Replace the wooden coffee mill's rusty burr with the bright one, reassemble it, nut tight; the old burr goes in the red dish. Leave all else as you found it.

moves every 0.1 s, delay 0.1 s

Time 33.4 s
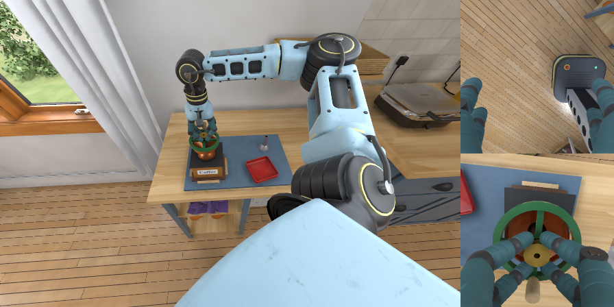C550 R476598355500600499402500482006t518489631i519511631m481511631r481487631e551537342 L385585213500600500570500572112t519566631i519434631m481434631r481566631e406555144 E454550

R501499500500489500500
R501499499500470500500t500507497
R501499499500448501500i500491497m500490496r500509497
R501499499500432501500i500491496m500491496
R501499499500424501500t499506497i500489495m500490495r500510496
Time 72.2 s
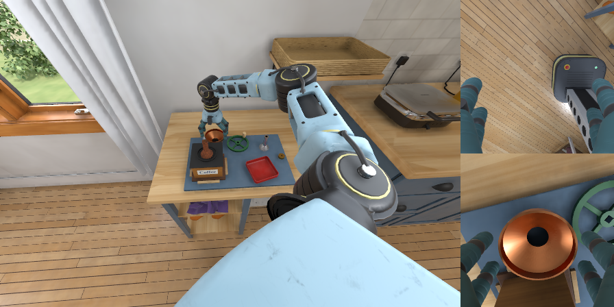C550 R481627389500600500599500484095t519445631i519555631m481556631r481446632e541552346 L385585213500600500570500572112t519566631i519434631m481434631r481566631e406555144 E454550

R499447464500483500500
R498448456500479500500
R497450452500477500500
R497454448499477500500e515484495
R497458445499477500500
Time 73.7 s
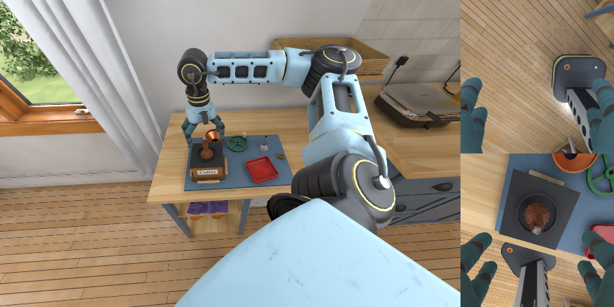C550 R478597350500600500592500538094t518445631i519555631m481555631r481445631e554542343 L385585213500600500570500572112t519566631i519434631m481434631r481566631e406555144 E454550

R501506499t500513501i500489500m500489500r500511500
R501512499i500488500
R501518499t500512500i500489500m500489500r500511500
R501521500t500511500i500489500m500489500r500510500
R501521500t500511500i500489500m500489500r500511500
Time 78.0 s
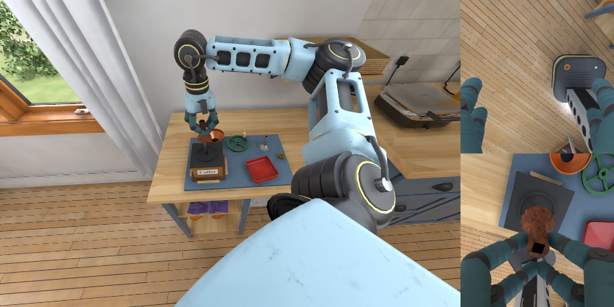C550 R479586350500600500592500538014t518486631i519516631m481505630r481495630e555539342 L385585213500600500570500572112t519566631i519434631m481434631r481566631e406555144 E454550

R537488496500503499500
R550508495500504499500
R557522495500505500500
R559533495500505500500
R559539495500505500500
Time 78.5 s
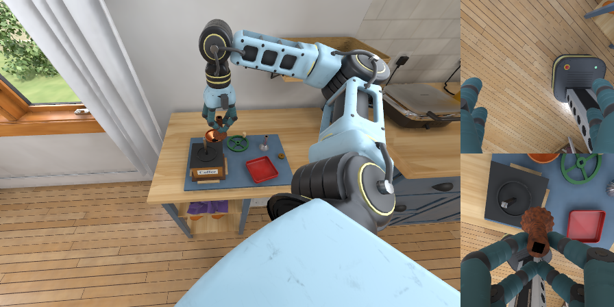C550 R495585349500600500594500534014t518486631i519516631m481505630r481495630e567543338 L385585213500600500570500572112t519566631i519434631m481434631r481566631e406555144 E454550

R557542494500506499500
R555543494500506499500
R553544494500506499500e541534458
R552546494500506500500e538532453
R550548494500505500500e533529451
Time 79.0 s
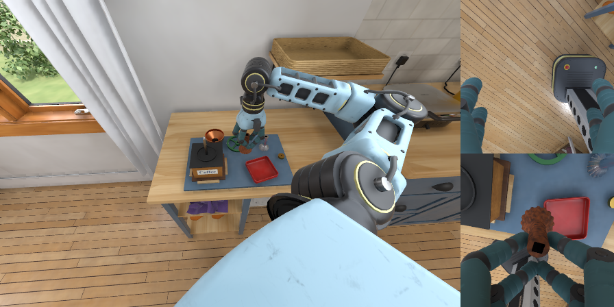C550 R517602347500600500597500526014t518486631i519516631m481505630r481495630e587557324 L385585213500600500570500572112t519566631i519434631m481434631r481566631e406555144 E454550

R548548495500505500500e528523451
R539545496e521516459
R529540496500503499500
R517527497
hold
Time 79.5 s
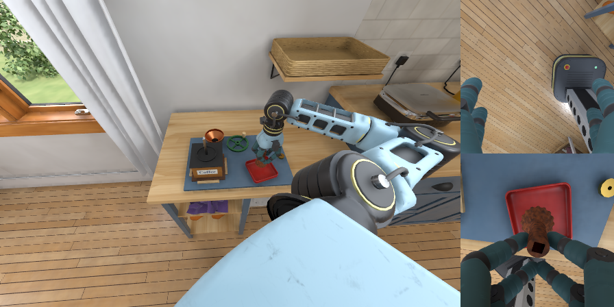C550 R533621346500600499598500521014t518486631i519516631m481505630r481495630e598567307 L384585213500600500570500572112t519566631i519434631m481434631r481566631e406555144 E454550

R503504499
hold
hold
hold
hold
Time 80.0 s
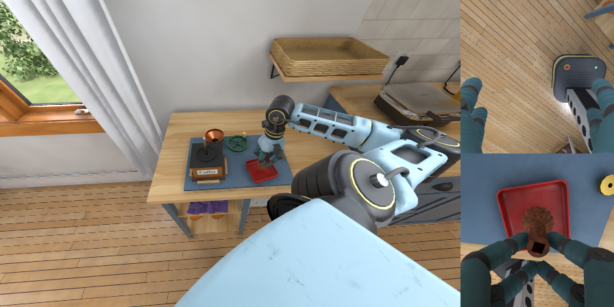C550 R534623346500600499598500520014t518486631i519516631m481505630r481495630e599567305 L384585213500600500570500572112t519566631i519434631m481434631r481566631e406555144 E454550

hold
hold
R500498500
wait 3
R498506501
R497512503501499500500
R497518503
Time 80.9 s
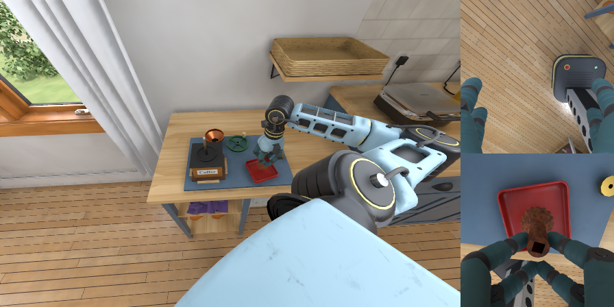C550 R534624346500600500598500520014t518486631i519516631m481505630r481495630e598567305 L384585213500600500570500572112t519566631i519434631m481434631r481566631e406555144 E454550

R499520501
R500519500
R500514499e500502500
R500508499
hold
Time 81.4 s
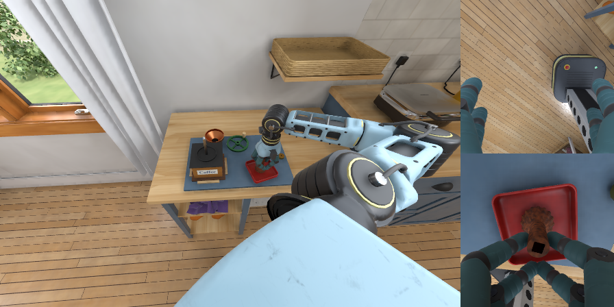C550 R533632347501600500598499521014t518486631i519516631m481505630r481495630e598565308 L384585213500600500570500572112t519566631i519434631m481434631r481566631e406555144 E454550

hold
R501500499
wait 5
R501500499
hold
hold
Rt500506498i500490496m500491496r500509496
Rt500499500i500499500m500501500r500501500
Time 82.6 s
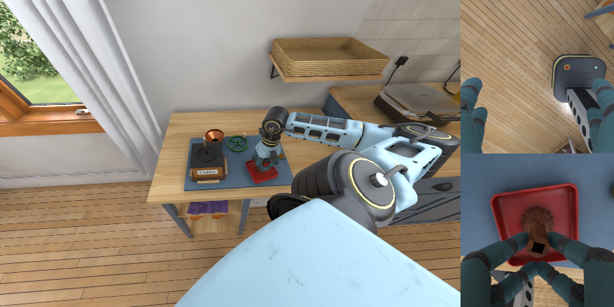C550 R533633347500600500598500521014t518486631i519516631m481505630r481494630e598566307 L384585213500600500570500572112t519566631i519434631m481434631r481566631e406555144 E454550

Rt500498500i500502500m500502500r500498500
Rt500496500i500504500m500504500r500496500
Rt500490500i500511500m500515500r500484500
R500499500t500484500i500516500m500520500r500479500
R500493500t500490500i500510500m500518500
R500485500t500496500i500503500r500489500
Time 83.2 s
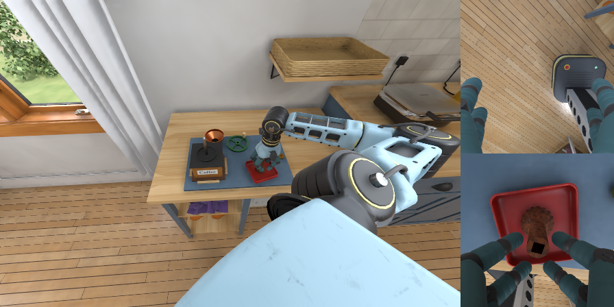C550 R533633347500600500598500521035t518475631i519526631m481518631r481482631e598566307 L384585213500600500570500572112t519566631i519434631m481434631r481566631e406555144 E454550

R501475500500501501500i500499500
R502467503
R505466515500504500500e498501504
R508470531500507500500e494500512
R511477546500510500500e490497520
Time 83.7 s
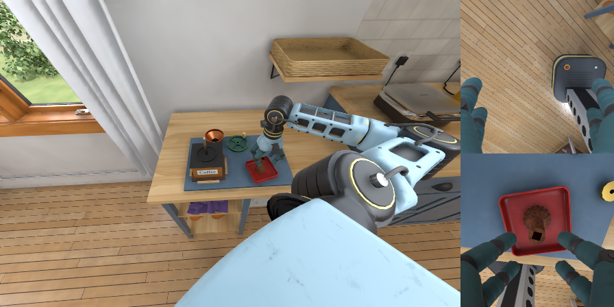C550 R534623348500600500598500519042t518471631i519529631m481529631r481472631e598566307 L384585213500600500570500572112t519566631i519434631m481434631r481566631e406555144 E454550

R513485555500513500500e488493524
R515493560500514500500e485491527
R515501559501513500500
R513510548501510500500
R509517533501507499500
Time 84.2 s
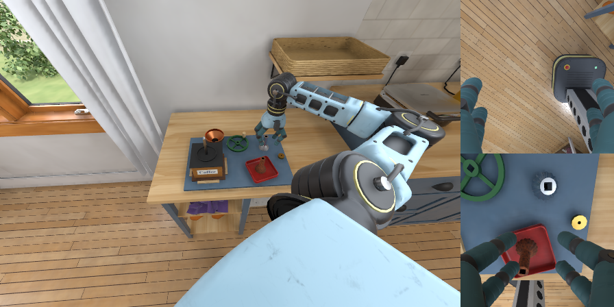C550 R538617367499600499600501505042t518471631i519529631m481529631r481471631e593564316 L384585213500600500570500572112t519566631i519434631m481434631r481566631e406555144 E454550

R506515518
hold
hold
hold
hold
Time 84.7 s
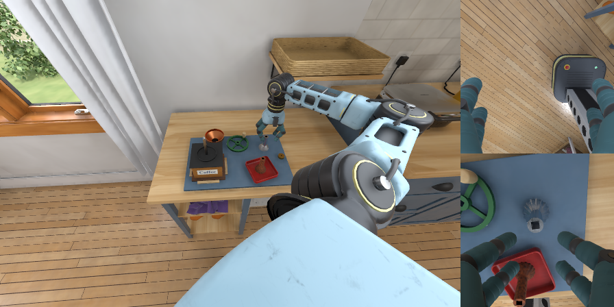C550 R541622378500600500600500497042t518471631i519529631m481529631r481471631e590561320 L385585213500600500570500572112t519566631i519434631m481434631r481566631e406555144 E454550

R499508502501501500500t500505500i500495500m500495500r500504500
R498517505
R498524505t500501500i500498500m500498500r500502500
R500526503t500504499i500492498m500493498r500508498
R500522500t501500500i500499500m500499500r500501500
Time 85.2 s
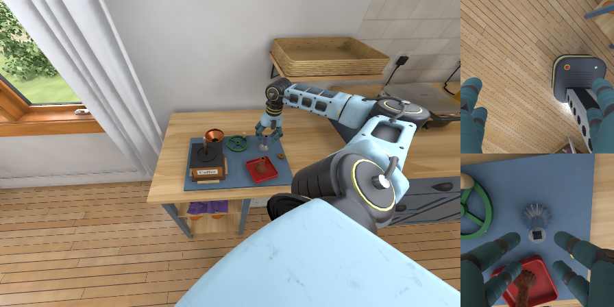C550 R540627380500600500600500496035t518474631i519525631m481525631r481474631e589560321 L384585213500600500570500572112t519566631i519434631m481434631r481566631e406555144 E454550

R501518499t500505499i500492498m500492498r500507498
Rt500500501i500502501m500502501r500498501
Rm500502501
hold
Rt500499500
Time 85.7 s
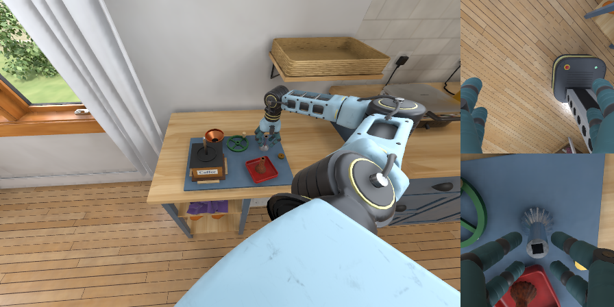C550 R540633380500600501600500496031t518476631i519523631m481523631r481477631e588560323 L385585213500600500570500572112t519566631i519434631m481434631r481566631e406555144 E454550

R501500499
hold
Rt500505500i500494500m500495500r500505500
hold
Rt500505500m500495500r500505500
Rt500505500i500494500m500495500r500505500
Rt500505500i500494500m500495500r500505500
Rt500505500i500494500m500495500r500505500
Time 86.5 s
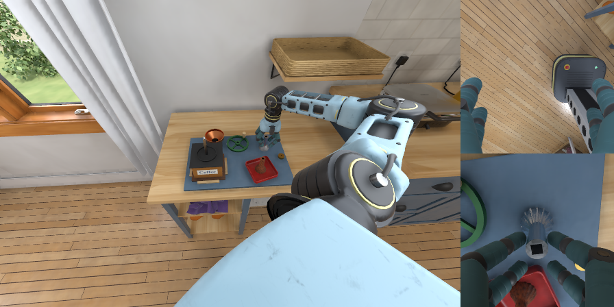C550 R541633380500600501600500496020t518482631i519518631m481518631r481481631e588560323 L385585213500600500570500572112t519566631i519434631m481434631r481566631e406555144 E454550

Rt500500499i500499500m500495500r500505500
Rt500500499i500500499m500495500r500505500
Rm500495500r500505500
Rm500495500r500505500
Rt500500501m500495500r500505500
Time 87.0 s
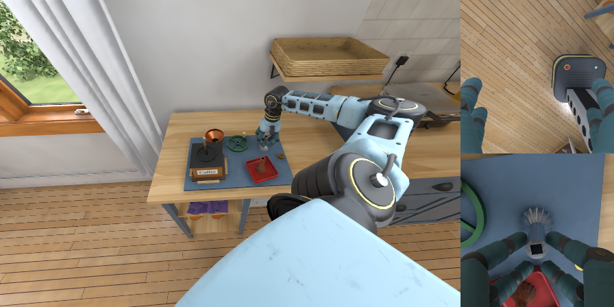C550 R541633380500600501600500496018t518483631i519517632m481511631r481488631e588560323 L385585213500600500570500572112t519566631i519434631m481434631r481566631e406555144 E454550

R500499499m500495500r500505500
Rt500501500i500498500m500499500r500501500
Rt500506498i500491497m500493497r500507497
Rt500510495i500484493m500486492r500514492
Rt500513495i500480491m500482490r500518490
R500495499
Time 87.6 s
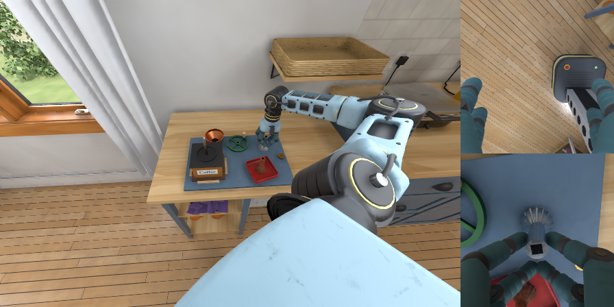C550 R540633380500600501600500496015t518484631i519515631m481506631r481494630e588560323 L384585213500600500570500572112t519566631i519434631m481434631r481566631e406555144 E454550

R500487499i500480492m500483491r500517491
R497474498
R491460495
R482450490
R472446485
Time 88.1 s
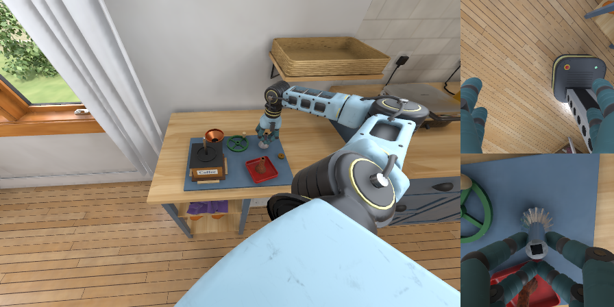C550 R539627379500600501600500496014t518484631i519515631m481505630r481495630e589560322 L385585213500600500570500572112t519566631i519434631m481434631r481566631e406555144 E454550

R463447481
R457450479
R453454477
R451456476
R450459475
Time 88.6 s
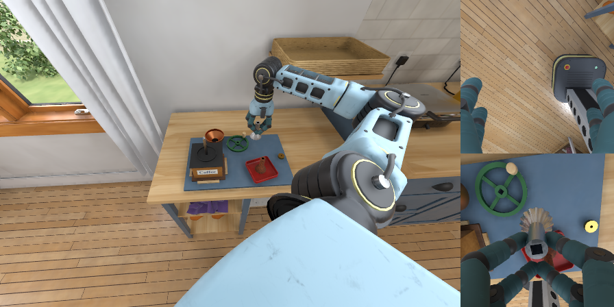C550 R525607373500600501600500496014t518484631i519515631m481505630r481495630e586557326 L385585213500600500570500572112t519566631i519434631m481434631r481566631e406555144 E454550

R448461474499501501500
R447463474
R446464473e465474521
R446466473
R445468473
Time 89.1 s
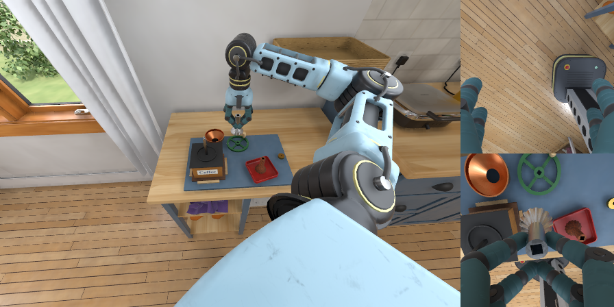C550 R504591363500600500600500495014t518484631i519515631m481505630r481495630e574549335 L385585213500600500570500572112t519566631i519434631m481434631r481566631e406555144 E454550

R444472473500500500500
R444478472
R451488475
R463501481
R477508489
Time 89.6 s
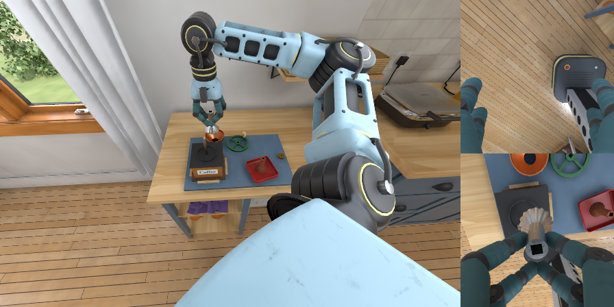C550 R482581353501600501600499495014t518484631i519515631m481505630r481495630e556538341 L385585213500600500570500572112t519566631i519434631m481434631r481566631e406555144 E454550

hold
R497504498
hold
hold
R501499499
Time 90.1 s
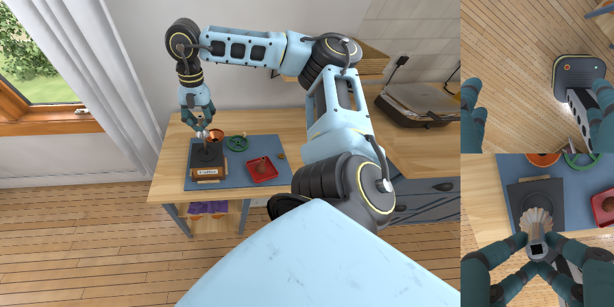C550 R476583350500600500600500495014t518484631i519515631m481505630r481495630e551537342 L385585213500600500570500572112t519566631i519434631m481434631r481566631e406555144 E454550

R501500499
R502505500500504500500
R502510500500506500500
R502513500500506500500
R502514500
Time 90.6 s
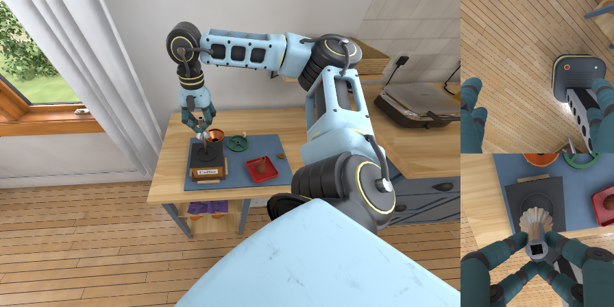C550 R476585350500600500600500491014t518484631i519515631m481505630r481495630e552538342 L385585213500600500570500572112t519566631i519434631m481434631r481566631e406555144 E454550

R501513500
R501512500
R501509499e501499500
hold
R501501499
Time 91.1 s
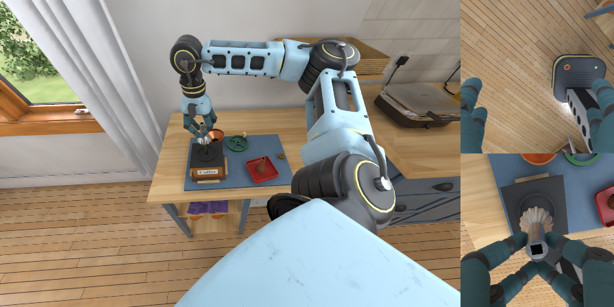C550 R476590350500600500599500489014t518484631i519515631m481505630r481495630e552539343 L385585213500600500570500572112t519566631i519434631m481434631r481566631e406555144 E454550

hold
hold
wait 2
R501510499
R501522499
R501533499
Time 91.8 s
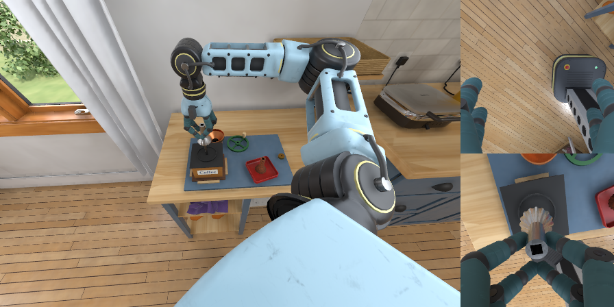C550 R476593350500600500599500489014t518484631i519515631m481505630r481495630e552539343 L385585213500600500570500572112t519566631i519434631m481434631r481566631e406555144 E454550

R501537500i500480491
R501536500
R501532500
R501525499
R501518499
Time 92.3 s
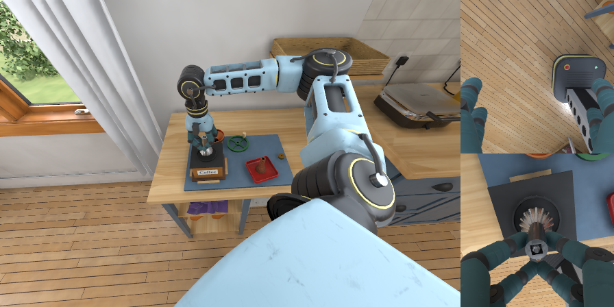C550 R476607350500600500599500489014t518484631i519515631m481505630r481495630e552544343 L385585213500600500570500572112t519566631i519434631m481434631r481566631e406555144 E454550

R501510499
hold
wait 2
Rt500506498i500489496m500491496r500509496
Rt500501500i500501500m500499500r500499500
Rt500498500i500502500m500502500r500498500
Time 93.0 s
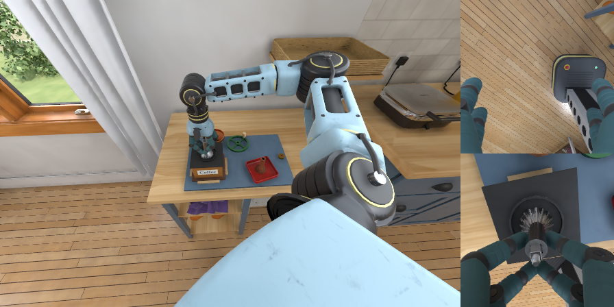C550 R476611350500600500599500489014t518484631i519515631m481505630r481494630e552545344 L385585213500600500570500572112t519566631i519434631m481434631r481566631e406555144 E454550

R501498500t500496500i500504500m500504500r500496500
R501491500t500489500i500510500m500516500r500485500
R501481500t500477499i500522499m500528500r500473500
R501466499t500469500i500531500m500537501r500464501
R501457501t500471500i500530500m500536500r500464500e502485497
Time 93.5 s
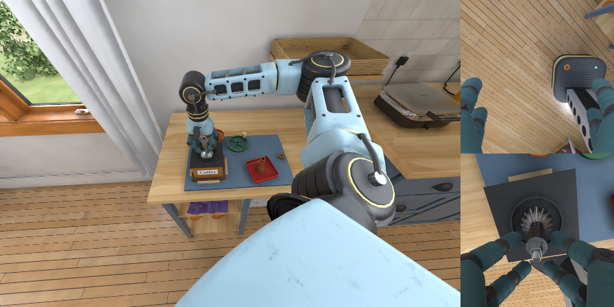C550 R476608350500600500599500489037t518472631i519525631m481519631r481481631e552544344 L385585213500600500570500572112t519566631i519434631m481434631r481566631e406555144 E454550

R503464510500499500500t500483500
R504479522500498500500
R506500539500496500500
R508517553500493500500
R509529560500491500500
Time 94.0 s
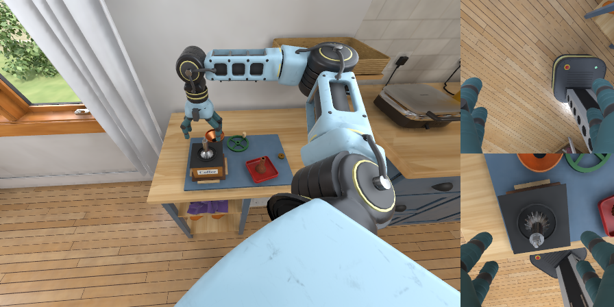C550 R477597356500600500600500491093t518445631i519554632m481554631r481446631e552541343 L385585213500600500570500572112t519566631i519434631m481434631r481566631e406555144 E454550

R510536563501490500500
R510541561501490500500
R509544558501491500500
R508545547501492500500
R506542535502494500500
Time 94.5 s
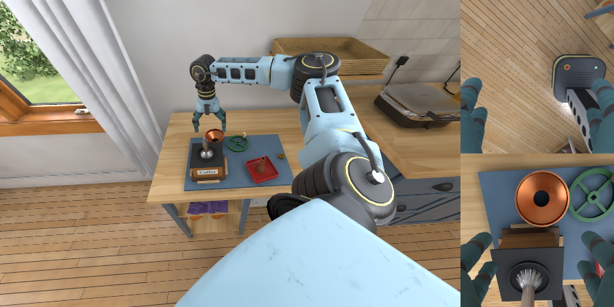C550 R480611380500600499600500504094t518445631i519555631m481554631r481445631e547546345 L385585213500600500570500572112t519566631i519434631m481434631r481566631e406555144 E454550

R505530521
hold
hold
hold
hold
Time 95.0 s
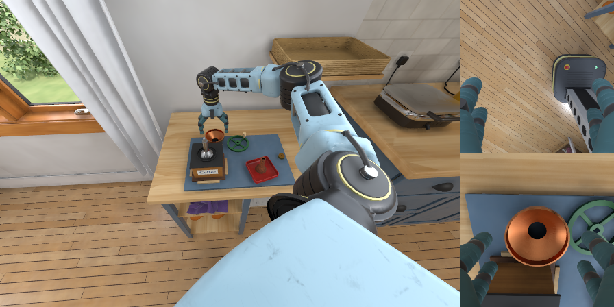C550 R482622390500600500600500509094t518445631i519555631m481554631r481445631e542551345 L385585213500600500570500572112t519566631i519434631m481434631r481566631e406555144 E454550

hold
R500512499
R500524499500500501500
R500529499
R501525499
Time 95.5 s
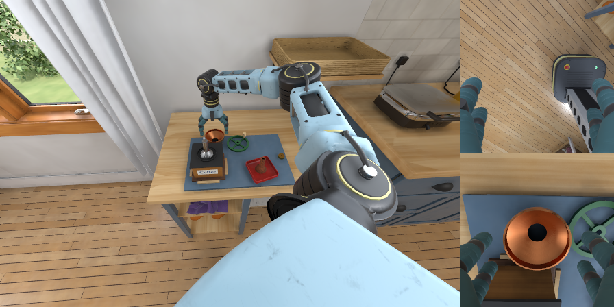C550 R481625390500600500600500509094t518445631i519555631m481554631r481445631e542552346 L385585213500600500570500572112t519566631i519434631m481434631r481566631e406555144 E454550

R501516500
hold
hold
hold
hold
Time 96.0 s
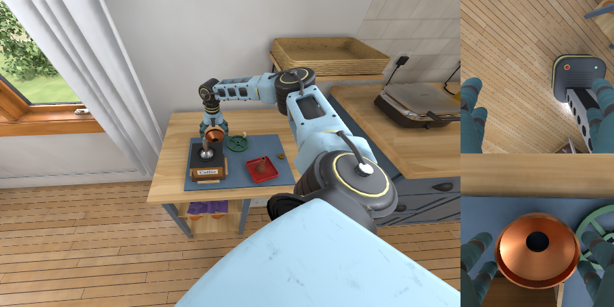C550 R481632390499600500600501509094t518445631i519555631m481554631r481445631e541554346 L385585213500600500570500572112t519566631i519434631m481434631r481566631e406555144 E454550

Rt500505500i500496500m500496500r500505500
hold
Rt500505500m500496500r500505500
Rt500505500i500496500m500495500r500505500
Rt500505500i500496500r500505500
Rt500505500i500496500m500495500r500505500
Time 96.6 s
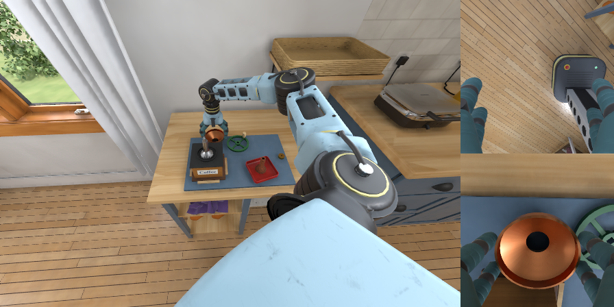C550 R481632390499600500600501509083t518452631i519550631m481550631r481451631e541554346 L385585213500600500570500572112t519566631i519434631m481434631r481566631e406555144 E454550

Rt500501500i500496500m500501500r500501500
Rt500502500i500498500m500497500r500503500
Rt500505500i500493500m500491500r500509500
Rt500509500i500487500m500485500r500515500
R501495499t500510500i500486500m500485500r500516500
R501487499e499492500 Le499499502
R501473498500499500500
R501456498500497500500
R500443495500495500500
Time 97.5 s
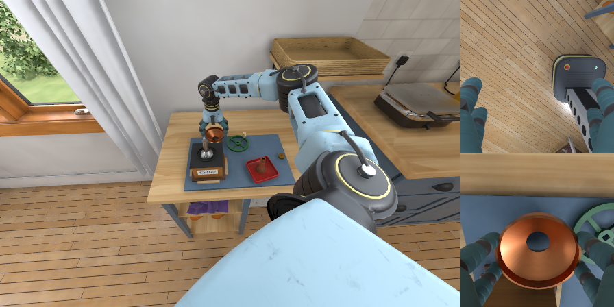C550 R481629390499600500600501509077t519454631i519548631m481548631r481453631e541552345 L385585213500600500570500572112t519566631i519434631m481434631r481566631e406555144 E454550

R500435492500493500500
R499432487500492500500
R499432482500491500500
R498434475500490500500
R497437468499490499500
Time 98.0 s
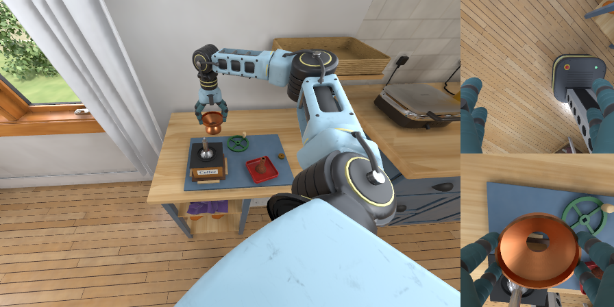C550 R481602385499600501598501520077t519454631i519548631m481548631r481453631e546544344 L385585213500600500570500572112t519566631i519434631m481434631r481566631e406555144 E454550

R495442461499490499500
R494449453499490499500e506482495
R493460446500490500500e507484495
R493472441500491500500
R494487445499493500500
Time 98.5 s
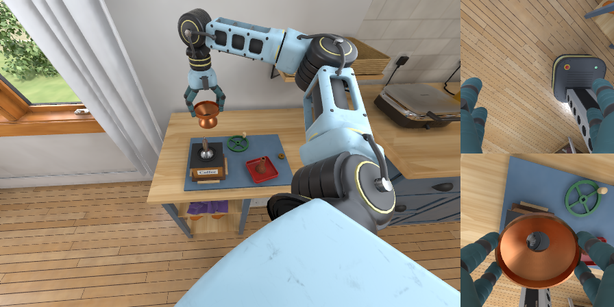C550 R478581368499600501594500533077t519454631i519548631m481548631r481453631e550538343 L385585213500600500570500572112t519566631i519434631m481434631r481566631e406555144 E454550

R495502457499495500500
R497510473
R499510486
R500505494
hold
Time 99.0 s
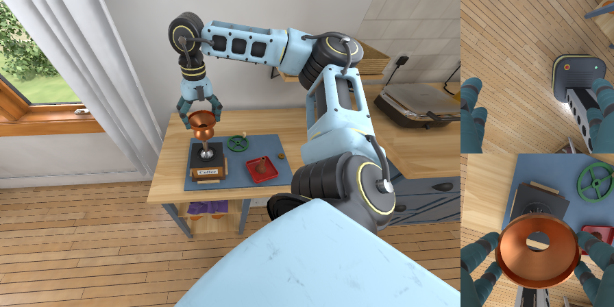C550 R476582355499600501592500538077t519454631i519548631m481548631r481453631e552537342 L385585213500600500570500572112t519566631i519434631m481434631r481566631e406555144 E454550

hold
hold
R500511499
R500523499500500499500
R500535499
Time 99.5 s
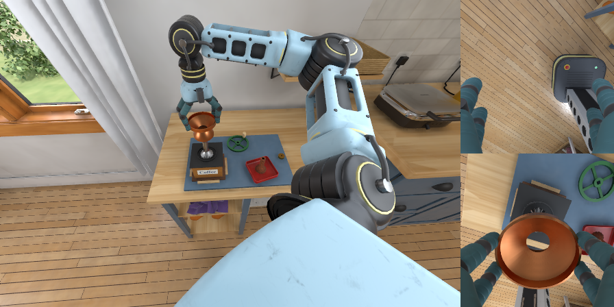C550 R476584355499600500592501538077t519454631i519548631m481548631r481453631e552537342 L385585213500600500570500572112t519566631i519434631m481434631r481566631e406555144 E454550

R500541499
R501544500
R501544499
R502538499e498509502
R502530499e499505501
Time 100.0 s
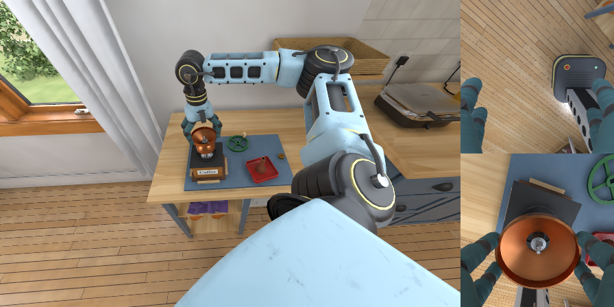C550 R476601355501600500592500538077t519454631i519548631m481548631r481453631e552542343 L385585213500600500570500572112t519566631i519434631m481434631r481566631e406555144 E454550

R501518499
hold
hold
hold
hold
hold
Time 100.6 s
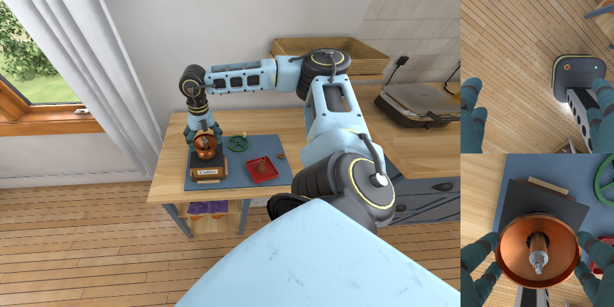C550 R476607355500600500592500538077t519454631i519548631m481548631r481453631e551544344 L385585213500600500570500572112t519566631i519434631m481434631r481566631e406555144 E454550

hold
R501498500
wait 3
R501501500
R501504500
R501507499
hold
hold
